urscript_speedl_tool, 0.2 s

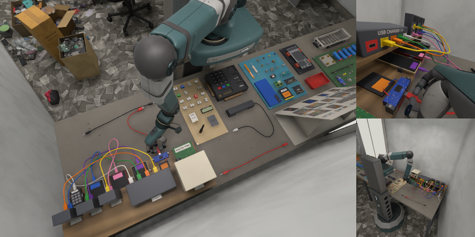R -69 861 181, 19 87 -46, -92 0 -39, 2, tips 19 33 108, 19 55 110, 7 45 63. Base. Camera 1690, 3 93 38, 100 -3 0

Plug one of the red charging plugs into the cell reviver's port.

speedl(in_tool([0.008, 0.000, 0.002, 0.03, 0.01, -0.04]), a=5)
rq_move(254)
set_thumb([0.000, 0.000, 0.000])
set_index([0.000, 0.000, 0.000])
set_middle([0.000, 0.000, 0.000])
set_base([0.000, 0.000, 0.00])
